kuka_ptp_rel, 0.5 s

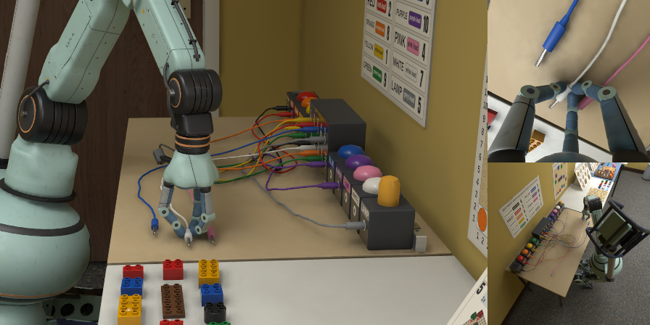R joints 77 22 103 15 55 -75, 118 -461 753, -4 2 -100, 98 -19 -4, 7, tips 0 -12 145, 9 9 143, -3 9 141. Torso joints 26. Base. Camera -371 -1710 1292, 41 86 -29, 90 -43 1

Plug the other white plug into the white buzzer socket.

PTP_REL {A1 -1.04, A2 -1.25, A3 -3.32, A4 -0.79, A5 4.09, A6 -2.02}
GRIP(17.4)
SET_thumb({thumb_x 0.0, thumb_y -4.9, thumb_z 4.8})
SET_index({index_x 4.7, index_y 2.6, index_z 6.3})
SET_middle({middle_x -5.3, middle_y 2.6, middle_z 6.2})
